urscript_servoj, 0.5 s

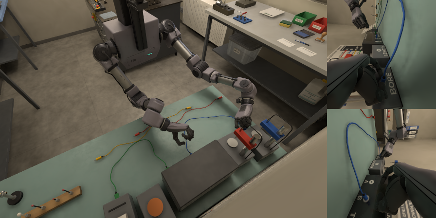R joints 33 -13 99 24 -76 -88, 681 -93 98, 79 0 -61, 13 98 16, 11, tips 15 28 109, 22 64 109, 5 43 74, -11 40 66, -27 38 59. L joints 55 11 52 61 -69 -115, 780 238 42, 76 -12 -64, 3 99 -16, 6, tips 16 -32 108, 22 -60 109, 5 -45 62, -12 -43 55, -28 -40 50. Torso joints 348. Base. Camera 925 -358 815, -54 31 -78, 55 83 -5
servoj([0.5825, -0.2342, 1.7275, 0.4271, -1.3301, -1.5406]) # right
rq_move(227) # right
set_thumb([0.015, 0.028, 0.109]) # right
set_index([0.022, 0.064, 0.109]) # right
set_middle([0.005, 0.043, 0.074]) # right
set_ring([-0.011, 0.040, 0.066]) # right
set_little([-0.027, 0.038, 0.059]) # right
servoj([0.9551, 0.1886, 0.9031, 1.0598, -1.2045, -1.9998]) # left
rq_move(240) # left
set_thumb([0.016, -0.032, 0.108]) # left
set_index([0.022, -0.060, 0.109]) # left
set_middle([0.005, -0.045, 0.062]) # left
set_ring([-0.012, -0.043, 0.055]) # left
set_little([-0.028, -0.040, 0.050]) # left
set_torso([0.348])
set_base([0.000, 0.000, 0.0000])

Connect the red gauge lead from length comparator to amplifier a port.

rq_move(226) # right
set_thumb([0.015, 0.028, 0.108]) # right
set_index([0.023, 0.064, 0.110]) # right
set_ring([-0.012, 0.040, 0.066]) # right
servoj([0.8104, 0.2297, 1.2849, 1.0417, -1.3181, -1.7777]) # left
rq_move(228) # left
set_thumb([0.016, -0.029, 0.109]) # left
set_index([0.022, -0.064, 0.110]) # left
set_middle([0.005, -0.044, 0.073]) # left
set_ring([-0.012, -0.040, 0.064]) # left
set_little([-0.027, -0.038, 0.058]) # left
set_base([0.000, 0.000, 0.0002])
